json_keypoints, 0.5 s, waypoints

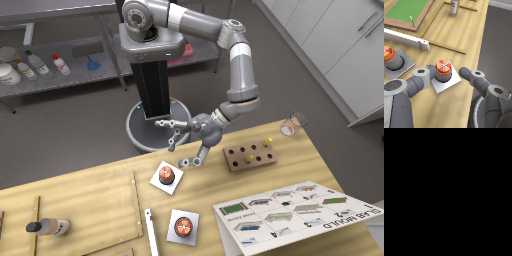R 650 28 180, 23 -75 -62, -95 -31 2, 40, tips 0 -33 176, 30 124 157, 0 31 179, -30 125 157. Camera 856 -19 770, -44 18 -88, 25 97 7
{"arm": {"points": [622.6, 118.5, 254.2, 678.6, 37.2, 179.6, 621.5, 18.7, 181.1], "thumb": [0.0, -32.8, 176.1], "index": [30.3, 124.1, 157.2], "middle": [0.0, 30.5, 178.5], "ring": [-30.3, 124.8, 156.9]}}

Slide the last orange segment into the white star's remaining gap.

{"done": true}
